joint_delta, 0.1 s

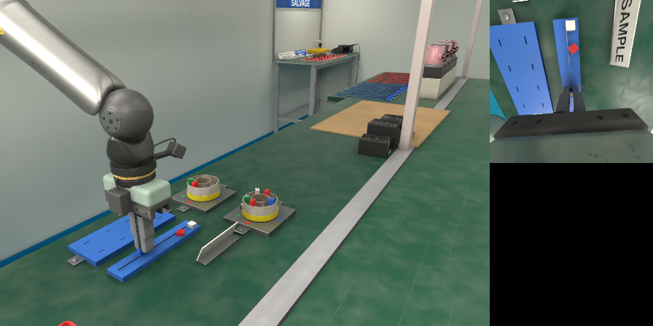R joints 34 30 -33 101 19 55 -74, 304 -436 32, 0 0 -100, 0 -100 0, 6. Torso joints 331. Base. Camera -23 -879 386, 76 53 -37, 57 -82 -1

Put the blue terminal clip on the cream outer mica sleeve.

R486489483486496527557494 B500500500
